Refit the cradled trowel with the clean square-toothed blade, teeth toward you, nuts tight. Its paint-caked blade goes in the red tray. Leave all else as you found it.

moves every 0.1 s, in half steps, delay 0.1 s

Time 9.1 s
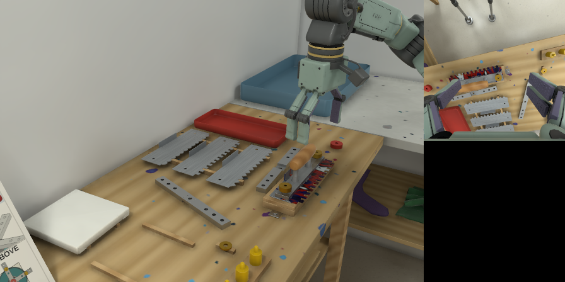C526 R549592450500600500429500430120e615560505

hold
B505500500
B518500500
B530500500
B533500500
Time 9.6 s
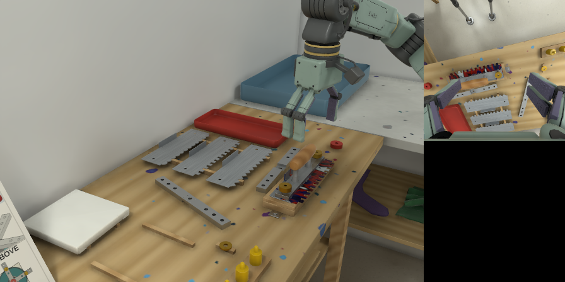C526 R546592453500600500429500430120e613560507

B523500500
hold
hold
hold
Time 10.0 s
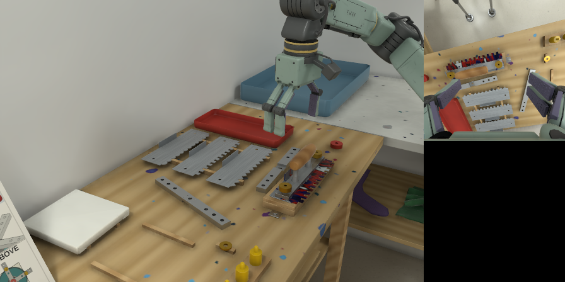C526 R540592459500600500429500430120e605560514

hold
hold
hold
R498504499500528500460
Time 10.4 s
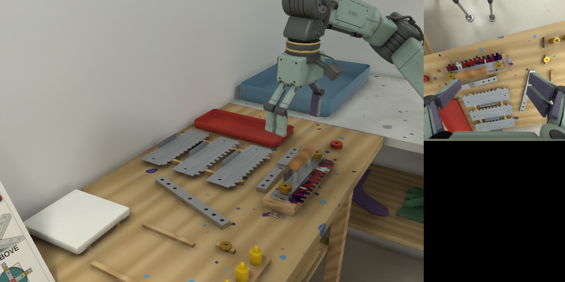C526 R540592459500600500429500430120e606560514

R498510499500560500460
R497512498500584500460
R497516498500600500460e513478492
R497516498500606500460e500500500
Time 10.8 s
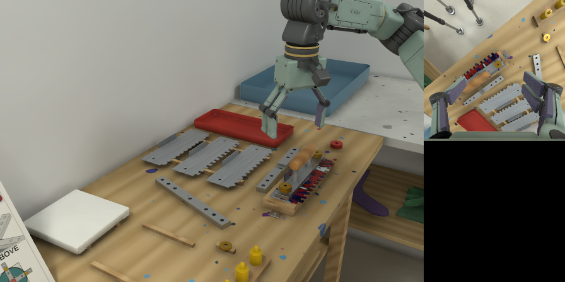C526 R540594458500600500404500472102e609555512

R495516496500608500460e501496498
R495516496500608500460e500500500
R498516496499608502460e496510505
R497518498499608502464e496512505
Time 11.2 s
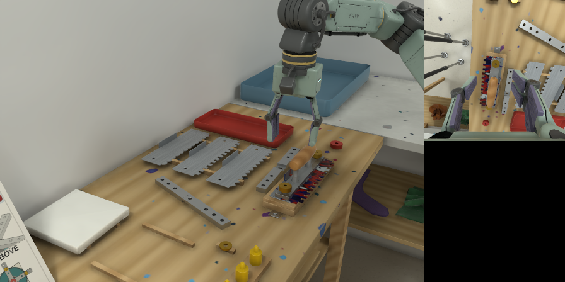C526 R539598458500600500414500551065e609554512

R497518498500608500500e493508502
R495516496500608500500e492512504
R497516498500608500500e496506502
R497518498500608500500e497504500
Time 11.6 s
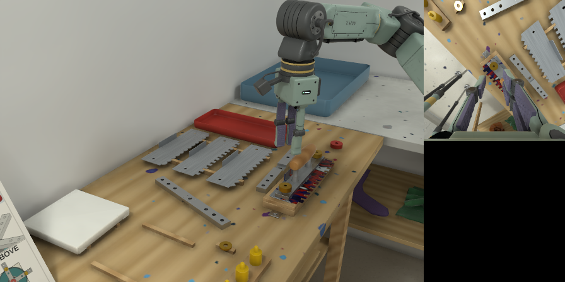C526 R538602457500600500479500598034e608557513

R497516498500608500500e495510504
R497516498500610500500e496506502
R498516499500606500500e498506503
R498514499500588500500e500502500
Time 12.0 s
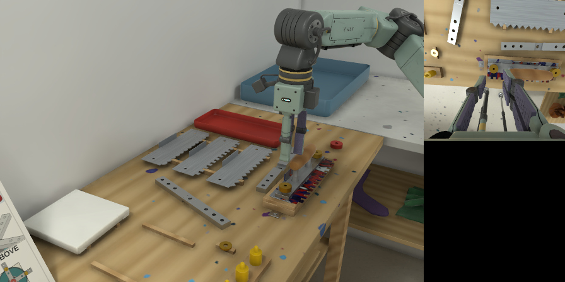C526 R538605457500600500556500583034e607558513

R498510499500564500500e494516505
R500504500500534500500e491518506
R500502500500512500500
hold
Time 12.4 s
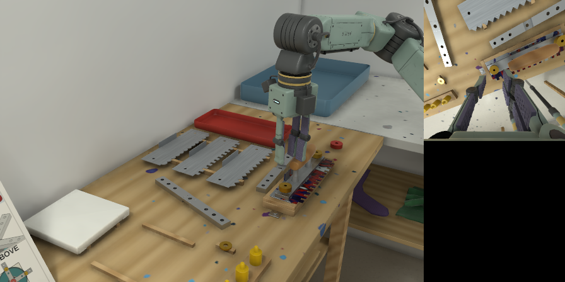C526 R537607457500600500584500554034e606560514

hold
hold
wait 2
R500512500500520500500
R501526498500542500500
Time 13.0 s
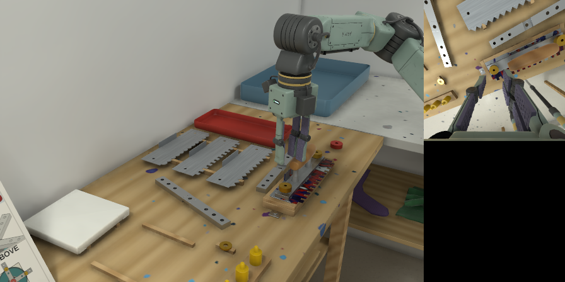C526 R537607456500600500585500552034e606560514

R501540498500566500500e501512506
R500550500500582500500e497522508
R497554500500588500500e503502502
R500550500500586500500e508486496
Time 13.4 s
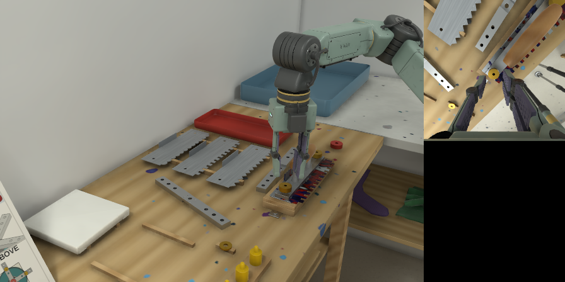C526 R537617456501600500600499503034e606562514

R501540498500568500500e508484496
R500528500499546502500e505490496
R499512502500526500500e503496500
R500502500500508500500
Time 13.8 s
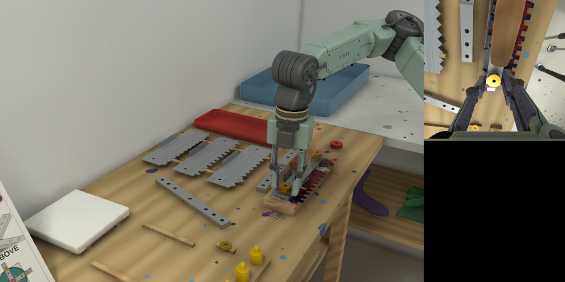C526 R537625456500600500591500459034e607559513

R500500500
hold
R500500500500496500466
R500500500500478500500
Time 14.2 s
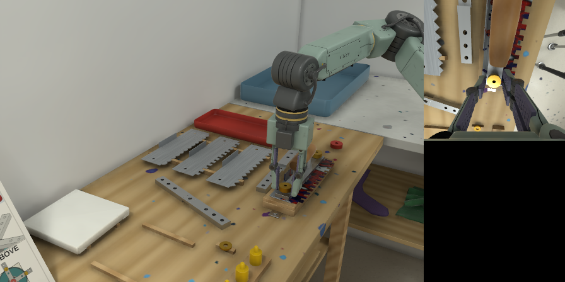C526 R537625456500600500591500458034e607559514

R500500500500454500500
R500500500500424500500
R500500500500402500500
R501500498500392500500
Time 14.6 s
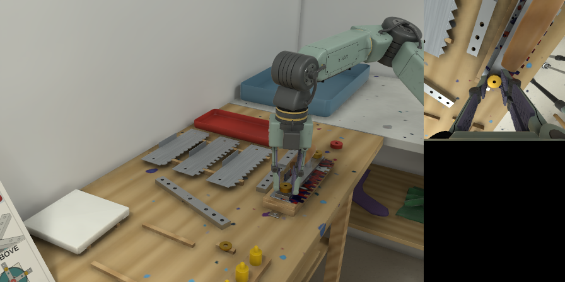C526 R537625456500600500600500500026e606563515

R501500498500388500500e486548512
R501500498500388500500
R501500498500390500500
R501500498500388500500
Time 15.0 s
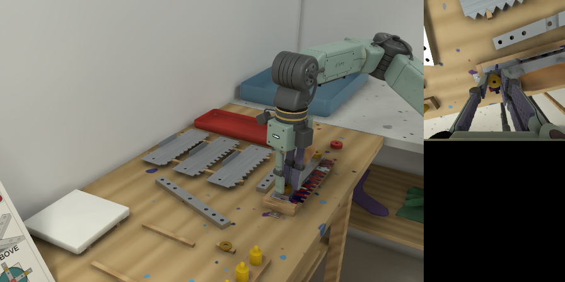C526 R537625456500600500568500574025e603572517

R503500500500390500500e495520504
R503500500500390500500e500508503
R503500500500388500500
R503500500500390500500e503496500
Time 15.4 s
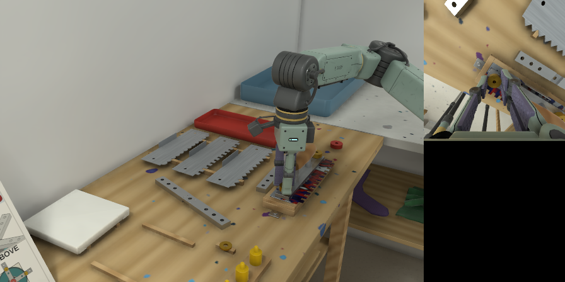C526 R537625456500600500490500600025e602577518

R502500501500390500500
R502500501500390500500e503496500
R502500501500388500500e503496500
R502500501500390500500
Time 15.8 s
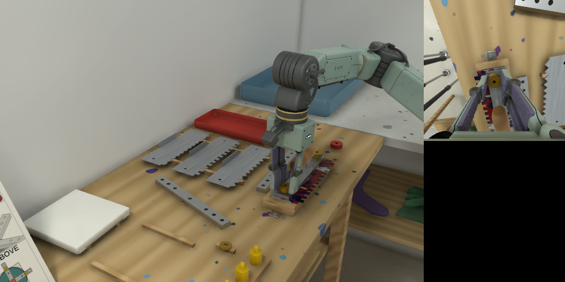C526 R537625456500600500420500560025e602578518

R502500501500388500500e501496498
R502500501500388500500
R500500500500390500500e501494498
R499500502500390500500e501492498
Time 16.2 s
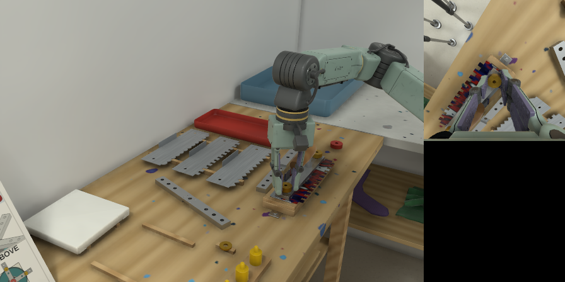C526 R537625456500600500402500480025e602578518

R499500502500390500500
R500500500500388500500e498498499
R500500500500388500500
R500500500500390500500e501492498
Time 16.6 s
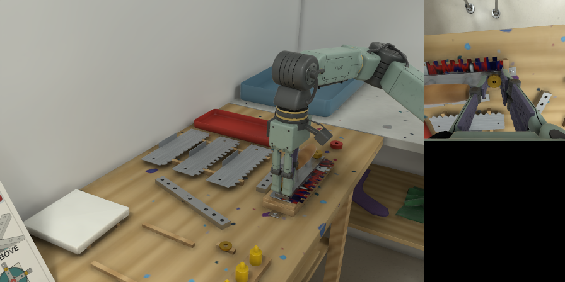C526 R537625456500600500448500414025e602578518

R500500500500388500500e503492500
R500500500500390500500
R500500500500394500500
R498500499500436500500
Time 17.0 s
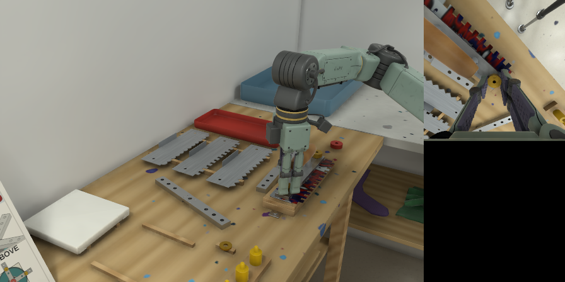C526 R538625457500600500529500404025e602579518

R498500499500478500500
hold
hold
R501500498500524500510
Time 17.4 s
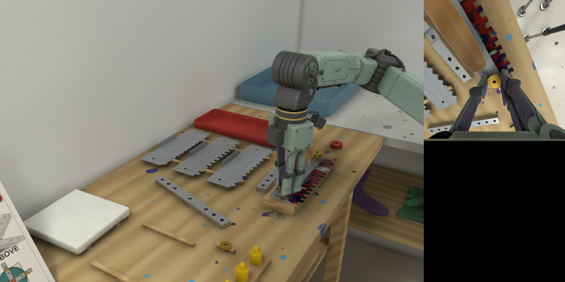C526 R537625456500600500547500412025e600582518

R501500498500550500507
R500500500500576500500
R499500502500600500500
R500500500500608500500
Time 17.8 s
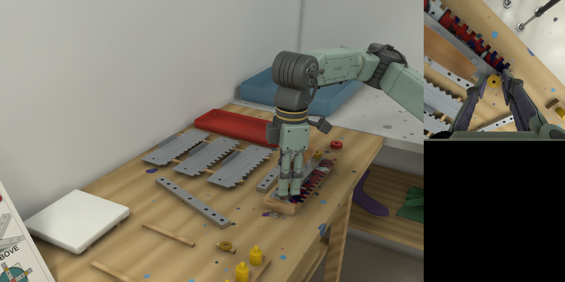C526 R537625456500600500504500400032e601579518

R500500500500608500500e516452492
R500500500500612500500
R500498500500610500500
R500498500500610500500e510468493
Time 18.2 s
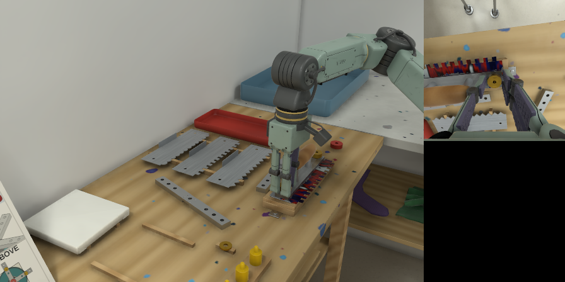C526 R537625456500600500429500430032e604569516

R500500500500610500500e503494500
R500500500500610500500e502500501
R500500500500608500500e500506503
R500500500500610500500
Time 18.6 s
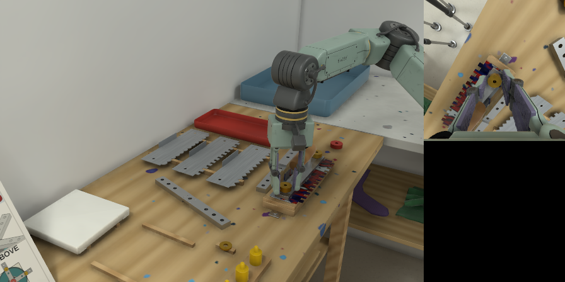C526 R537625456500600500400500505032e605565516

R500500500500608500500e500500500
R500500500502612501500e500500500
R500500500500610500500e499506502
R500500500500612500500e501496498
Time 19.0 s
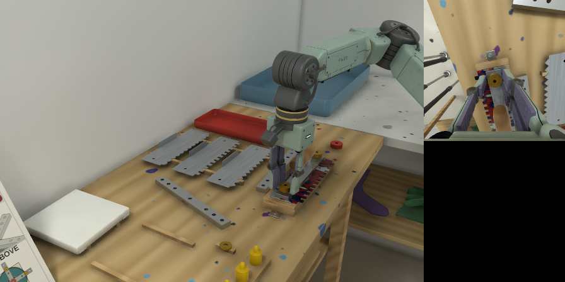C526 R537625456500600500436500577032e606565515

R500500500500612500500e499506502
R500500500500610500500e500500500
R500500500500608500500e499504502
R500500500500612500500e501496498
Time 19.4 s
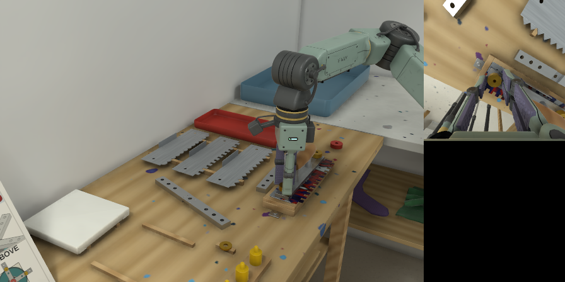C526 R537624456500600500514500599032e606565516

R500500500500610500500e499506502
R500500500500612500500e501496498
R500500500500612500500e501494498
R500500500500610500500e501496498
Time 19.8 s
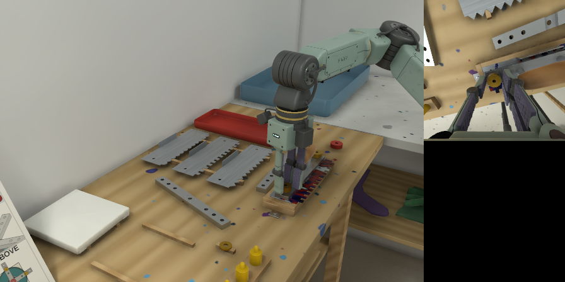C526 R537625456500600500583500556032e606565516

R500500500500608500500e499504502
R500500500500612500500e500500500
R500500500500602500500
R500500500500564500500
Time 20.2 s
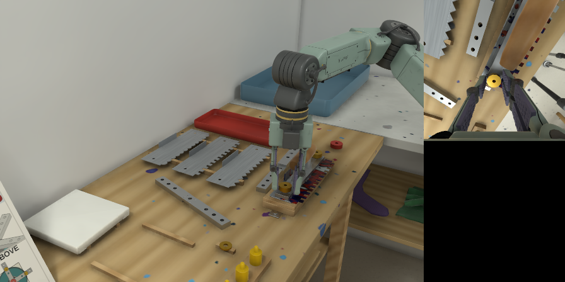C526 R537625456500600500597500477032e606565516

R500500500500522500500
hold
hold
R500500500500478500468e496514505
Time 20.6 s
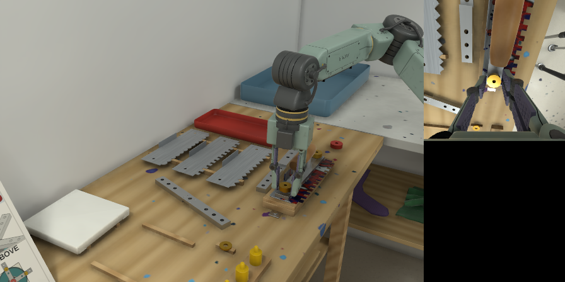C526 R537625456500600500591500459032e607562514

R500500500500452500500
R500500500500422500500
R500500500500402500500e487542510
R501500498500392500500
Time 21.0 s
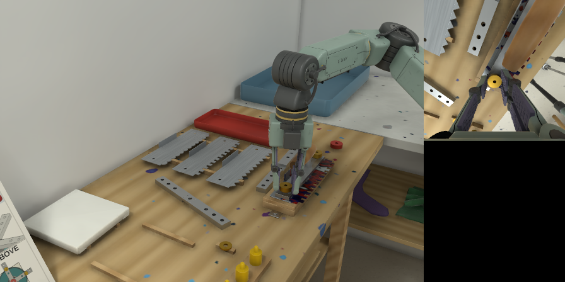C526 R537625456500600500600500503026e606566516

R501500498500390500500
R501500498500390500500
R503500500500390500500e486540505
R503500500500388500500e496514502
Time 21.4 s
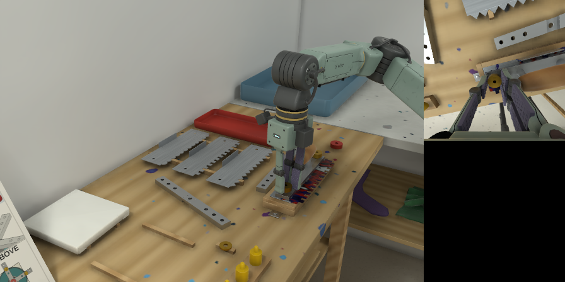C526 R537625456500600500566500575025e603575518

R503500500500390500500
R503500500500390500500e501496498
R502500501501388498500e501490498
R502500501500390500500
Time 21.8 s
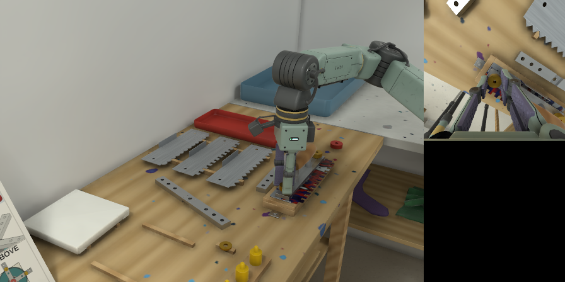C526 R537625456500600500489500599025e602577518

R502500501500388500500e500502500
R502500501500390500500e500500500
R502500501500390500500e501494498
R500500500500388500500e501492498
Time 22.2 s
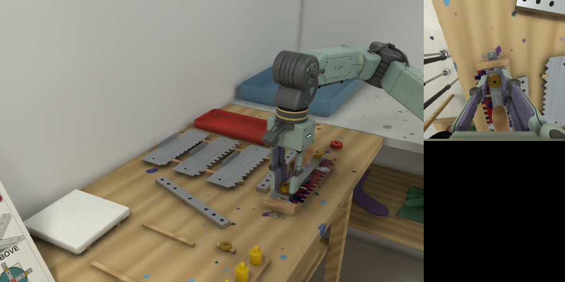C526 R537624456500600500419500559025e602578518

R499500502502388501500
R499500502502388501500e500500500
R499500502500390500500
R500500500500390500500e503494500
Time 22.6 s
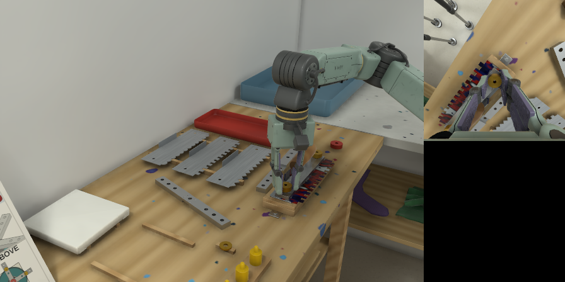C526 R537624456500600500402500478025e602578518

R500500500500390500500e503492500
R500500500500388500500e500500500
R500500500500388500500e503492500
R498500499500388500500
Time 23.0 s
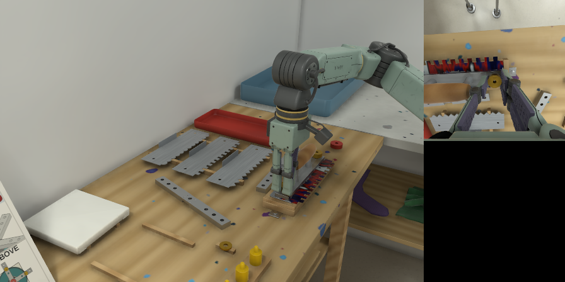C526 R538624456500600500450500413025e602578518

R498500499500388500500e499504502
R498500499500388500500e500498500
R501500498500398500500
R501500498500434500500
